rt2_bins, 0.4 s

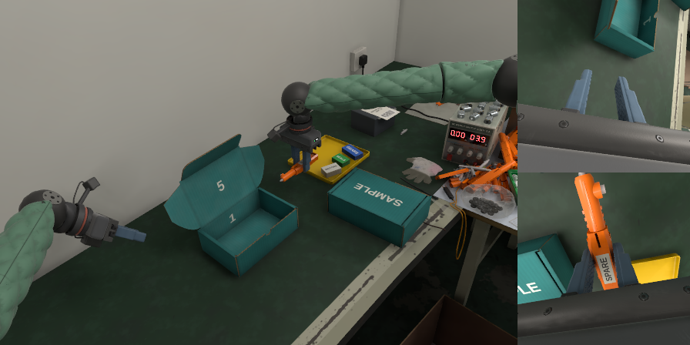R 854 -327 871, 1 0 -100, 100 8 1, 26. L 909 162 906, -19 -69 -70, -94 -8 34, 32. Base. Camera 158 338 1557, 65 -48 -59, -65 -76 -10

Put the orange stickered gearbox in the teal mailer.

0 105 218 124 127 129 130 202 128 128 128 128 128 128 181 128 128 128
